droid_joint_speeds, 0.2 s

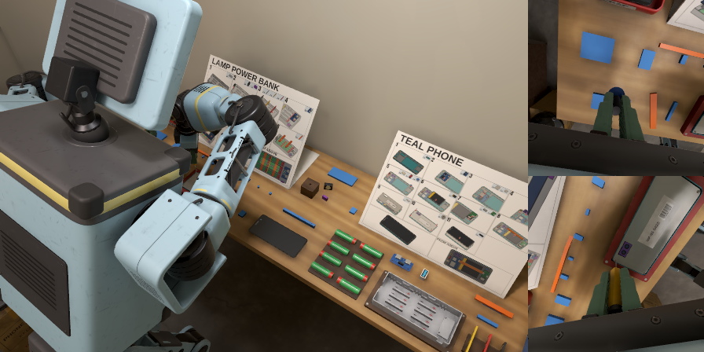R joints 118 -11 -115 78 103 -65 135, 424 118 92, 0 1 -100, -77 -64 0, 13. L joints 77 61 -65 113 73 -91 48, 434 318 88, 0 0 -100, -1 -100 0, 10. Torso joints 455. Base. Camera -218 -632 1075, 54 40 -75, 59 -81 -1

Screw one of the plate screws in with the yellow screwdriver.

[-0.01, 0.03, 0.08, 0.02, -0.05, -0.08, -0.59, 1.00, 0.00, 0.00, 0.00, 0.01, 0.00, 0.00, 0.01, 0.99, 0.000, 0.000, 0.000, 0.00]
